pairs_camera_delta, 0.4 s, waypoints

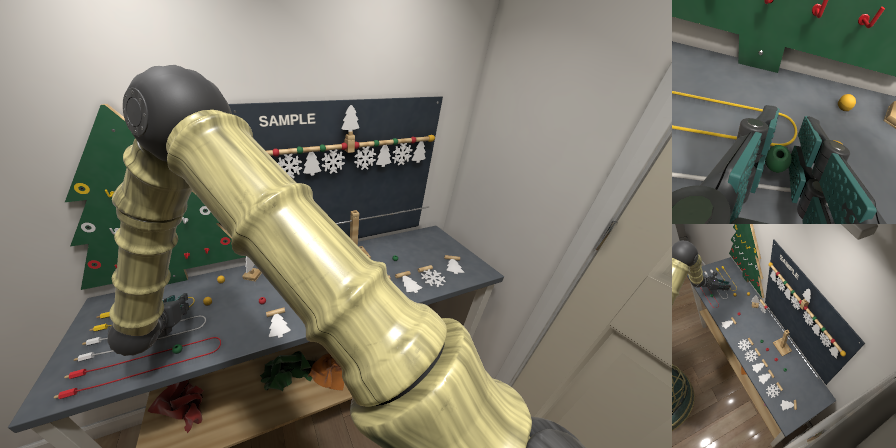R -470 237 772, -20 4 98, 97 -12 21, 22. Base. Head -41 31. Camera 652, 0 -86 -51

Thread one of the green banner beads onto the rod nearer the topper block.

position x=+4 y=-16 z=-24 rotation rx=-0.1 ry=+0.0 rz=+0.2 grip=-2 | base forward=+0 left=+0 turn_left=+0.0 | head pan=+0.1 tilt=+0.0
